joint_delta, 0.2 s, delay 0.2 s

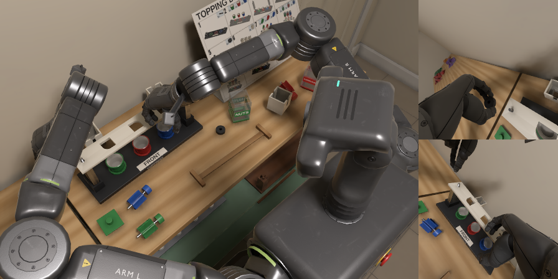R joints 111 14 -89 100 72 -76 67, 483 71 174, 0 0 -100, 93 38 0, 52, tips 15 12 125, 24 79 126, 6 79 125, -10 41 66, -21 39 60. L joints 126 42 -110 93 77 -104 104, 541 314 201, -4 2 -100, -46 -89 0, 21, tips 15 -27 124, 23 -63 126, 6 -64 125, -10 -43 56, -22 -41 51. Torso joints 230. Base. Camera -15 331 905, 43 -36 -83, -65 -76 -1

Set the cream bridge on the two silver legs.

R438701498676513605314489t501511499i499494499m500494499r500500500l500500499 L465457496490500518547485t503473491i498515495m500513495r500500500l500500500 B500500500
